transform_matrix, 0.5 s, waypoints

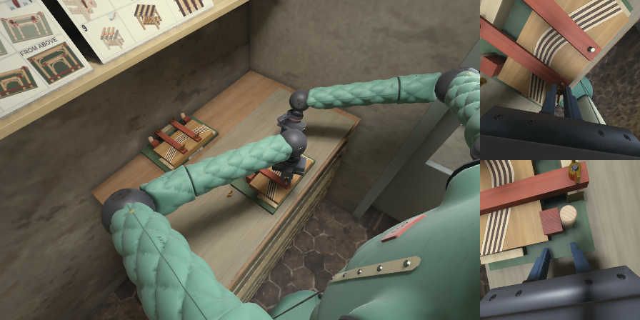R 654 -384 45, -6 37 -93, 99 16 0, 40. L 496 -212 109, 0 0 -100, -83 -56 0, 15. Base. Camera 199 224 914, 48 -36 -80, -66 -75 -5
right matrix: -0.144 0.988 -0.059 0.654 0.915 0.156 0.373 -0.384 0.378 0.000 -0.926 0.045; gripper: 0.040
left matrix: 0.559 -0.829 -0.003 0.496 -0.829 -0.559 -0.003 -0.212 0.001 0.004 -1.000 0.109; gripper: 0.015
base: 0.000 0.000 0.000

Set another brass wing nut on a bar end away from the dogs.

right matrix: -0.143 0.988 -0.059 0.653 0.917 0.155 0.368 -0.384 0.372 -0.001 -0.928 0.034
left matrix: 0.566 -0.824 -0.005 0.496 -0.824 -0.566 -0.002 -0.213 -0.001 0.005 -1.000 0.102; gripper: 0.000
